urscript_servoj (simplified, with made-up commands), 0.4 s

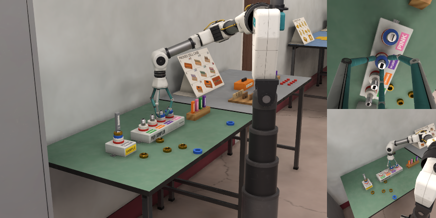R joints 58 64 -78 82 -102 71 57, 498 -400 83, 0 0 -100, -79 62 0, 42, tips 0 -26 199, 25 14 199, -24 14 199. Torso joints 474. Base. Camera 182 1844 795, 13 -95 -29, -99 -13 -2
servoj([1.0064, 1.1143, -1.3677, 1.4273, -1.7807, 1.2322, 0.9880])
rq_move(194)
set_thumb([0.000, -0.026, 0.199])
set_index([0.025, 0.014, 0.199])
set_middle([-0.024, 0.014, 0.199])
set_torso([0.474])
set_base([0.000, 0.000, 0.0000])

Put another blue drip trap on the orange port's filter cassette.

servoj([1.0269, 1.1524, -1.3559, 1.4835, -1.7728, 1.2671, 1.0028])
rq_move(167)
set_thumb([0.000, -0.036, 0.199])
set_index([0.032, 0.018, 0.199])
set_middle([-0.031, 0.018, 0.199])
set_base([0.000, 0.000, 0.0001])
